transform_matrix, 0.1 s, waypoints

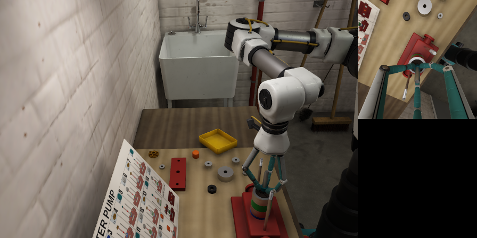R 381 165 176, 0 0 -100, -100 -2 0, 15, tips 0 -14 199, 12 7 199, -12 7 199. Camera 560 731 788, 7 -83 -56, -100 -5 -5
matrix: 0.022 -1.000 -0.001 0.381 -1.000 -0.022 0.000 0.165 0.000 0.001 -1.000 0.176; gripper: 0.015; thumb: 0.000 -0.014 0.199; index: 0.012 0.007 0.199; middle: -0.012 0.007 0.199

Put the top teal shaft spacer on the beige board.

matrix: 0.023 -1.000 -0.004 0.382 -1.000 -0.023 0.002 0.165 -0.002 0.004 -1.000 0.177; gripper: 0.000; thumb: 0.000 -0.009 0.197; index: 0.006 0.003 0.197; middle: -0.006 0.004 0.197
